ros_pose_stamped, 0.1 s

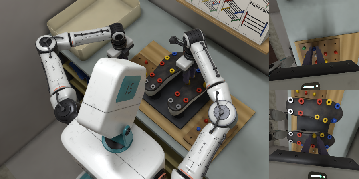R 512 28 205, 0 0 -100, 100 -6 0, 26. L 445 368 65, 0 0 -100, 100 -6 0, 16. Base. Camera -129 -357 1344, 34 40 -85, 66 -75 -8
right_pose: {position: {x: 0.5121, y: 0.0278, z: 0.2050}, orientation: {x: 0.729, y: 0.684, z: 0.001, w: 0.001}}
right_gripper: {position: 0.0258}
left_pose: {position: {x: 0.4449, y: 0.3680, z: 0.0651}, orientation: {x: 0.728, y: 0.686, z: -0.002, w: 0.001}}
left_gripper: {position: 0.0158}
base: {forward: 0.0000, left: 0.0000, turn_left: 0.000}

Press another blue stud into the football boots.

right_pose: {position: {x: 0.5058, y: 0.0080, z: 0.2193}, orientation: {x: 0.730, y: 0.684, z: 0.000, w: 0.000}}
left_pose: {position: {x: 0.4453, y: 0.3674, z: 0.1043}, orientation: {x: 0.728, y: 0.685, z: -0.002, w: 0.000}}
left_gripper: {position: 0.0000}
base: {forward: -0.0001, left: -0.0001, turn_left: 0.000}
